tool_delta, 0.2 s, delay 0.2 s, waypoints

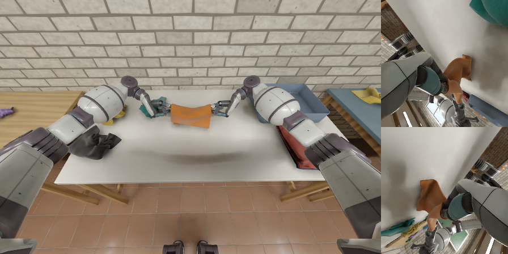R 110 547 560, -99 12 11, -2 57 -82, 0, tips 21 50 154, 25 68 156, 9 56 81. L -110 547 558, 99 12 11, -2 -57 82, 0, tips 17 -46 154, 25 -65 155, 9 -55 81. Base. Head 0 52. Camera 1483, 0 79 62, 100 0 0

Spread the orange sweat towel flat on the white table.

R516547502494508506500t501511497i502490497m500500500 L516453501506508494500t506490497i502508498m500501501 B500500500 E500500
